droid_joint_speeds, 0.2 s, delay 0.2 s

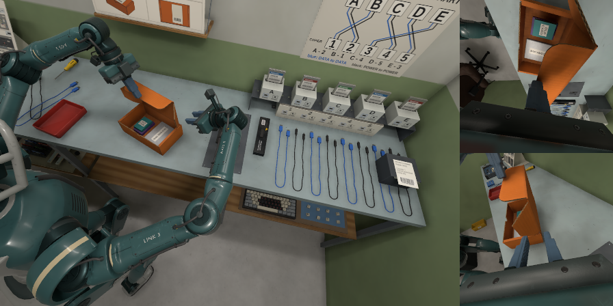R joints 103 36 -93 60 -30 79 -70, 572 -118 166, -6 83 -55, 100 7 -1, 30. L joints 114 28 -82 75 -60 93 -32, 498 68 221, 3 -41 -91, 100 6 0, 0. Torso joints 247. Base. Camera 210 -493 779, 46 25 -86, 59 -81 8

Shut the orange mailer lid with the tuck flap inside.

[0.00, 0.00, 0.00, 0.00, 0.00, 0.00, 0.00, 0.73, 0.00, 0.00, 0.00, 0.00, 0.00, 0.00, 0.00, 1.00, 0.000, 0.000, 0.000, 0.00]
